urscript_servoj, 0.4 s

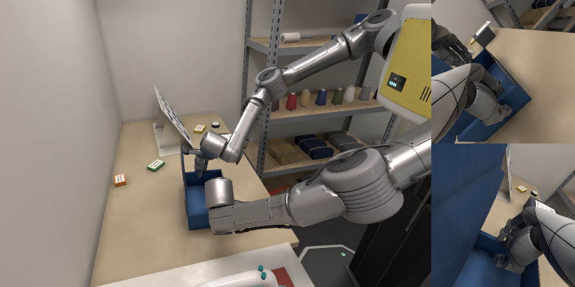R joints 59 22 -85 63 43 -91 155, 714 -193 90, 18 0 -98, 3 -100 0, 23, tips 15 30 134, 25 71 135, 7 68 134, -12 70 130. L joints 60 22 -97 43 -39 38 83, 644 12 52, 7 0 -100, 6 100 0, 3, tips 17 -39 134, 25 -59 136, 5 -57 134, -11 -55 131. Torso joints 913. Base. Camera 691 599 700, -5 -86 -51, -100 6 0
servoj([1.0213, 0.3798, -1.4887, 1.0998, 0.7494, -1.5857, 2.7123]) # right
rq_move(198) # right
set_thumb([0.015, 0.030, 0.134]) # right
set_index([0.025, 0.071, 0.135]) # right
set_middle([0.007, 0.068, 0.134]) # right
set_ring([-0.012, 0.070, 0.130]) # right
servoj([1.0470, 0.3820, -1.6925, 0.7517, -0.6812, 0.6710, 1.4543]) # left
rq_move(247) # left
set_thumb([0.017, -0.039, 0.134]) # left
set_index([0.025, -0.059, 0.136]) # left
set_middle([0.005, -0.057, 0.134]) # left
set_ring([-0.011, -0.055, 0.131]) # left
set_torso([0.913])
set_base([0.000, 0.000, 0.0000])

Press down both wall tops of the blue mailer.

servoj([1.0129, 0.3728, -1.4922, 1.0806, 0.7507, -1.5600, 2.7070]) # right
rq_move(188) # right
set_thumb([0.015, 0.030, 0.133]) # right
set_middle([0.007, 0.076, 0.137]) # right
set_ring([-0.011, 0.074, 0.133]) # right
servoj([1.0525, 0.3865, -1.6949, 0.7610, -0.6838, 0.6701, 1.4637]) # left
rq_move(255) # left
set_thumb([0.017, -0.045, 0.132]) # left
set_index([0.024, -0.055, 0.134]) # left
set_middle([0.005, -0.056, 0.133]) # left
set_ring([-0.012, -0.055, 0.131]) # left
set_torso([0.912])
set_base([0.000, 0.000, 0.0001])
